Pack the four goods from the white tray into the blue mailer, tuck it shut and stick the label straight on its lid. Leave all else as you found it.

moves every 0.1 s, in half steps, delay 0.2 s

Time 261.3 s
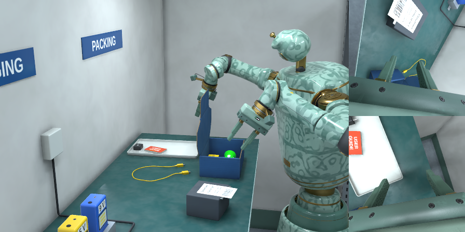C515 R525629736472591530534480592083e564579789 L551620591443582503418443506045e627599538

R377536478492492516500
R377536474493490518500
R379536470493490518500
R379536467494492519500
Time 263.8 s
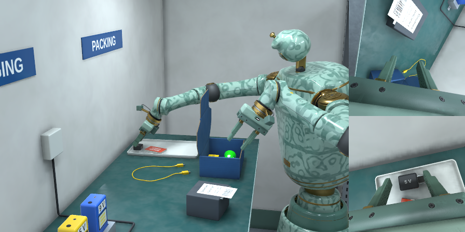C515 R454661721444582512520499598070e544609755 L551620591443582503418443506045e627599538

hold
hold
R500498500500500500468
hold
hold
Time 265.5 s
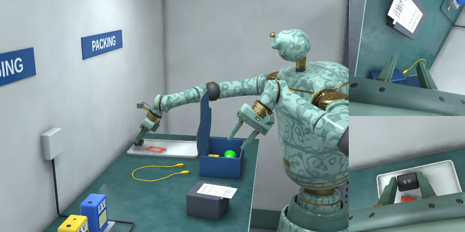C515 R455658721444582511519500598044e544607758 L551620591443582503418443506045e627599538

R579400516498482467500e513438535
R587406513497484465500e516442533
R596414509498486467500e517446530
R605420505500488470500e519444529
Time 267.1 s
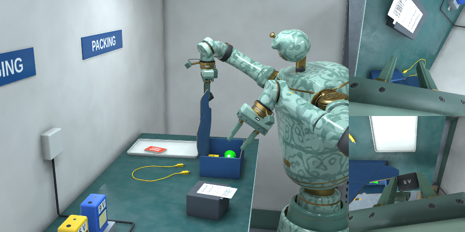C515 R538605716500599511496489599044e562561777 L551620591443582503418443506045e627599538

R543544396498502521500
R519554391495500526500
R495560389493498530500
R478564389489496533500
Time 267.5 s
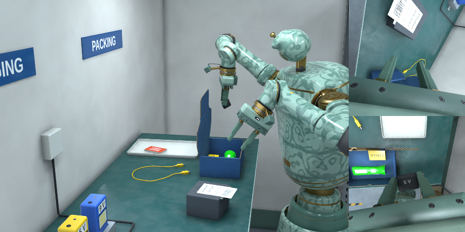C515 R553611698490598514499486599044e561550762 L551619591443582503418443506045e627599538

R462564391488496534500
R453564396488494534500
R447560405489494533500
R447556415488494531500
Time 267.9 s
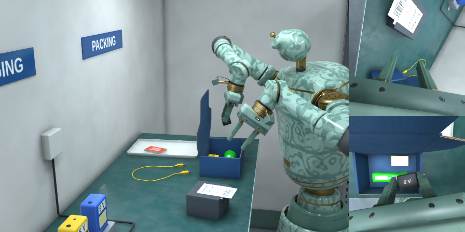C515 R549624676468594509500490600044e553552740 L551620591443582503418443506045e627599538

R456544430489494525500
R464534447491496522500
R472524461493496515500
R479518471495498511500
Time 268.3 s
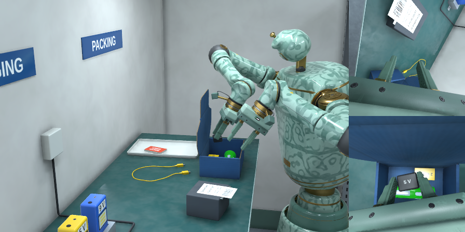C515 R539635659450586502498497600044e549561723 L551620591443582503418443506045e627599538

R490510483498498507500
hold
R500500500
hold
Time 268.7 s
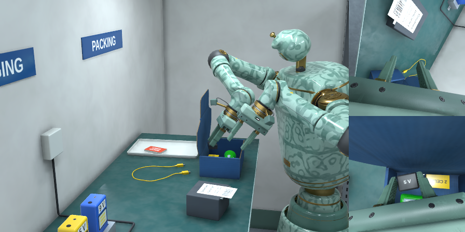C515 R534639652443582498496499600044e548565717 L551620591443582503418443506045e627599538

hold
hold
R500516500
R498536501500502500500
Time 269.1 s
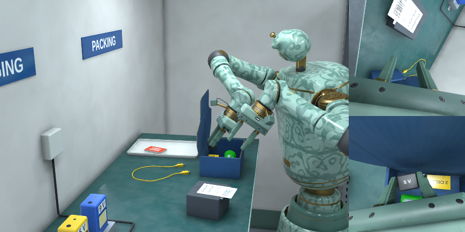C515 R534639652442582498496500600044e548565717 L551620591443582503418443506045e627599538

R497556502
R498566501
R500572500
R503566500
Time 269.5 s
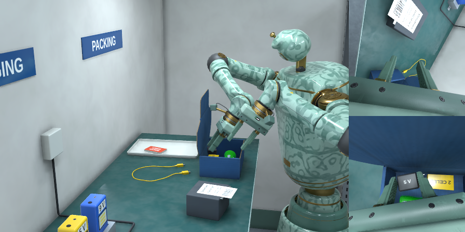C515 R533646653442582498497499600044e546569716 L551620591443582503418443506045e627599538

R503548500
R501530502
R501522502
R500518500
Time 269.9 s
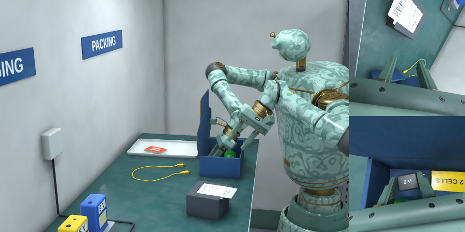C515 R533659653442582498497500600044e545578713 L551620591443582503418443506045e627599538

R502510499
hold
hold
hold
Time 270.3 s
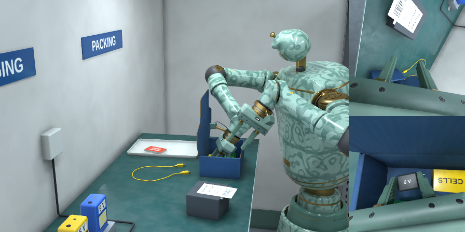C515 R533663653442582498496500600044e544581712 L551620591443582503418443506045e627599538

R500498500500500500510
R500498500500500500509
hold
hold
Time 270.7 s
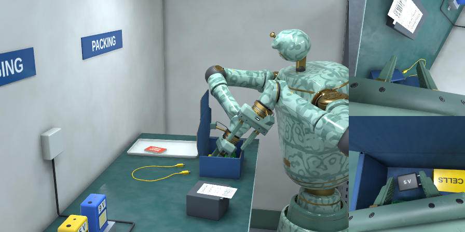C515 R533663652442582498496500600054e544581712 L551620591443582503418443506045e627599538

R501488502
R501466502
R504438505499502498500
R509412513500506497500
R524402532502518496500
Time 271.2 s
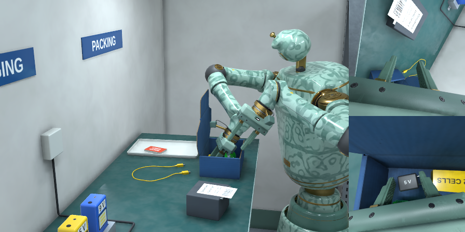C515 R533660653442582498496500600053e544579713 L551620591443582503418443506045e627599538

R544408557504532492500
R561422579505546486500
R571438597505554484500
R572454608506558481500
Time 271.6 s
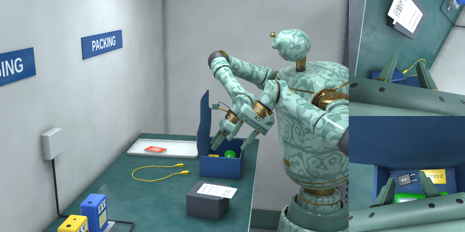C515 R538642659445583505508499600053e549563717 L551620591443582503418443506045e627599538

R569462613503562480500
R560470619500562480500
R550474625497558480500
R534480627493554480500
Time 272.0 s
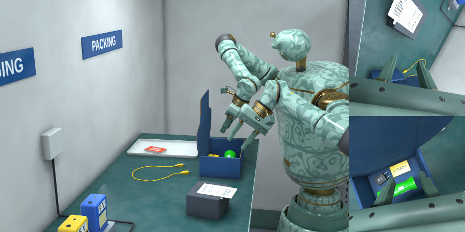C515 R552631680462589526546494589053e557547727 L551620591443582503418443506045e627599538

R516484627487552482500e524520664
R493492622481550484500e525556680
R466500616476548488500e530594686 L500500500500500500500
R440508601472548493500e539604658
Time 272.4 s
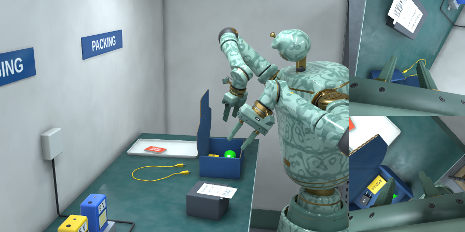C515 R559627705485594530575491566053e563544754 L551620591443582504418443506045e627599538

R417518583469550495500
R401526561470550500500
R386534541470552503500 L500500500
R381536523471552504500
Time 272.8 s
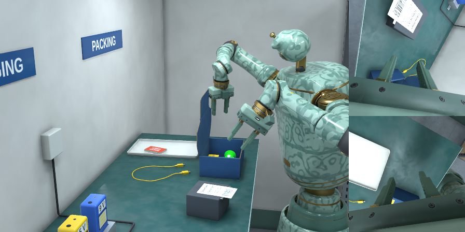C515 R550627723498599515590495543053e570563787 L551619591443582504418443506045e627599538

R377538511474550505500
R374540501475548506500
R372542492476550508500e460522472
R375540488478548507500e454516464
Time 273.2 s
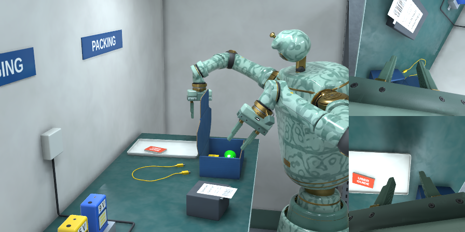C515 R524635730499600492600501504053e570575792 L551620591443582504418443506045e627599538

R378540483478546507500e454520457
R393536482479542505500
R411530484484536505500
R435524486490526503500
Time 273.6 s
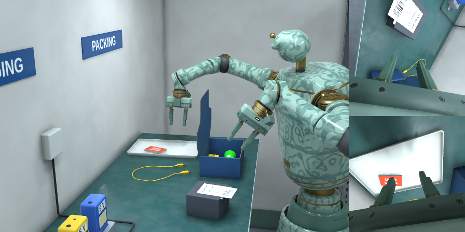C515 R499643728491597477595502470053e561579784 L551620591443582503418443506045e627599538

R452518488492518503500
R468512494495512504500
hold
hold
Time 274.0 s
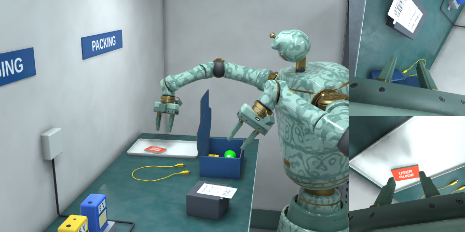C515 R484648724484594471588500452053e554583777 L551620591443582503418443506045e627599538

hold
R495512489500502500540
R488524477500502500540
R484534467500500500540
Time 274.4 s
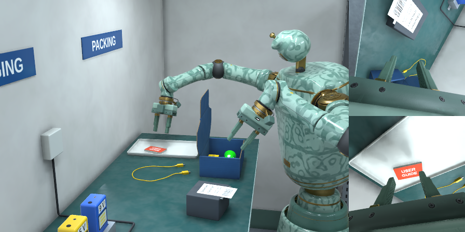C515 R482649724483594471587500450053e553584776 L551620591443582504418443506045e627599538

R484534467500500500518
R482534469
R483534470
R485538473e484516467
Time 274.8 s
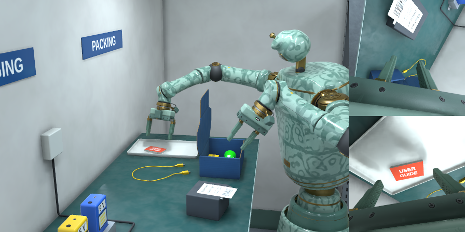C515 R479655718483594471586500449110e549587771 L551620591443582504418443506045e627599538

R490540480
R496532491
R499524498
R500512500
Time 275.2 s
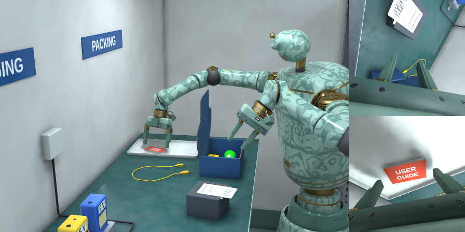C515 R476663713483594471586500449110e546591764 L551620591443582504418443506045e627599538

hold
hold
hold
R501498502500500500478
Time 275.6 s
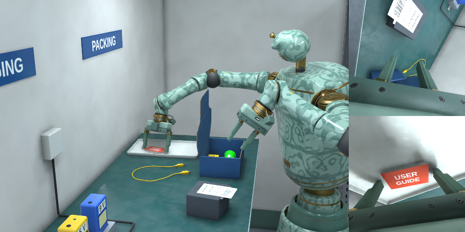C515 R476667713483594471586500449110e545593763 L551620591443582504418443506045e627599538

hold
hold
hold
hold
hold
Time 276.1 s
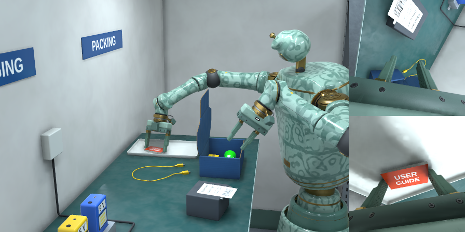C515 R476667713483594471586500449089e545593763 L551620591443582504418443506045e627599538

R504480502
R510462507498502501500
R530452520495508504500
R553456535494512505500
R577462550492518506500e565460596
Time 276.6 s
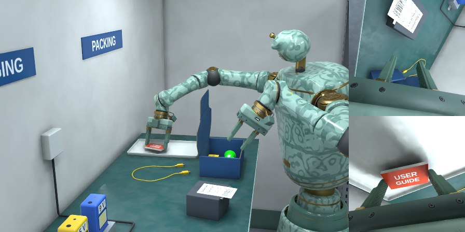C515 R477662714482594471586500448089e546591765 L551620591443582504418443506045e627599538

R593468556491522504500
R605470552491524502500e589494601
R610470545495526496500e591508590
R614468537498530491500
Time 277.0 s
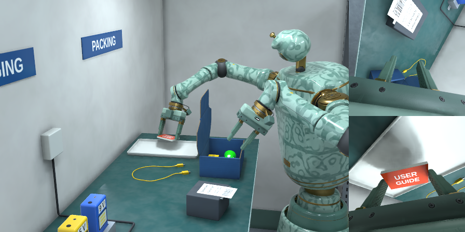C515 R493654724474591468578501437089e559583783 L551620591443582504418443506045e627599538

R619466527504532485500e572514554
R621468513508532477500e548510534
R620466501511532472500e529490516 Le500500500
R618462485514534468500
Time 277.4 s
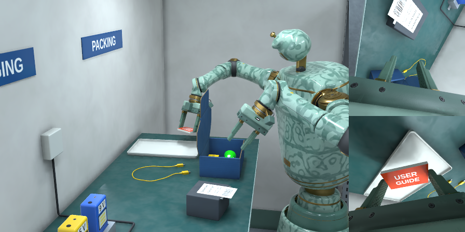C515 R517648730473593474562496422089e576586799 L551620591443582504418443506045e627599538

R617460471516536464500
R606464449517540465500
R592470430516542471500e441412429
R567480409513544481500
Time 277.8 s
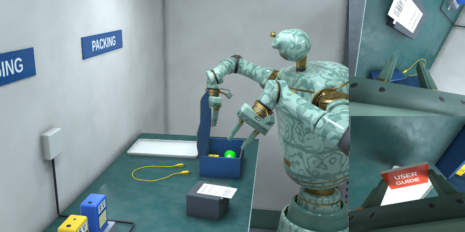C515 R541640727489599488540493408089e578581800 L551620591443582504418443506045e627599538

R541488393510544493500
R511500383508542507500
R488510382505538516500
R469516384503532525500
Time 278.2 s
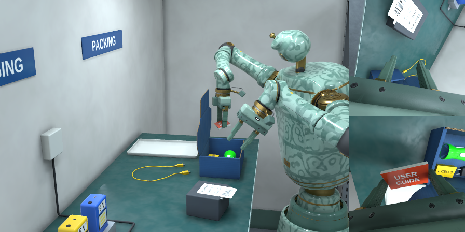C515 R552636708496600499509499400089e565563781 L551620591443582503418443506045e627599538

R457520390501528529500
R457520408501522529500
R461516427499518526500
R471512447498512521500
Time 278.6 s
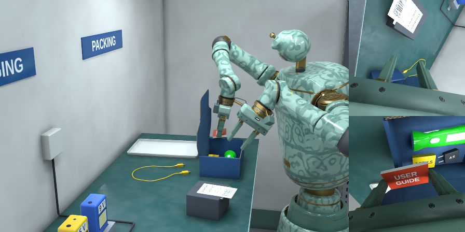C515 R545640685479598505486502401089e555552750 L551620591443582503418443506045e627599538

R477508462499508516500
R487504479
R496502491
hold
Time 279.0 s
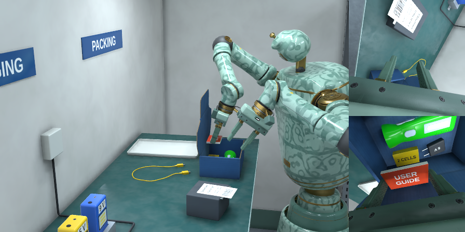C515 R539642675467594508478500402089e554551732 L551620591443582503418443506045e627599538

hold
R501518502
R502540503
R502560503
